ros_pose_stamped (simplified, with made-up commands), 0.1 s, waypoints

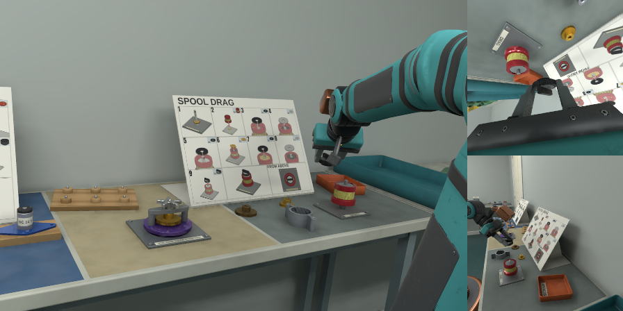R 528 -203 150, 66 -32 -68, 44 90 1, 43. Camera -346 477 376, 88 -42 -22, -41 -91 10
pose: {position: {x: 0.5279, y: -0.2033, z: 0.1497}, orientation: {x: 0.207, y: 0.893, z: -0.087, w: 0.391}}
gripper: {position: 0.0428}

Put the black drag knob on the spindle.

pose: {position: {x: 0.5317, y: -0.2753, z: 0.1271}, orientation: {x: 0.314, y: 0.870, z: -0.133, w: 0.356}}
gripper: {position: 0.0329}
